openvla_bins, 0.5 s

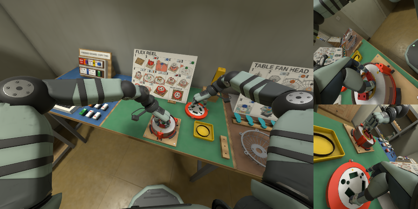R 247 15 646, -1 69 73, -100 2 -3, 53, tips 13 -5 104, 12 85 105, 5 37 62, -8 34 55. L 27 105 524, 1 68 73, -96 -19 20, 15, tips 12 -20 104, 13 -59 105, 6 -38 53, -8 -36 46. Base. Camera 520, 0 -69 -72

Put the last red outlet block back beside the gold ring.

128 130 130 128 128 128 115 128 134 121 128 119 120 128 128 128 128 128 128 128 128 128 128 128 128 66 128 134 128 128 122 128 128 128 128 128 128 128 128 128 128
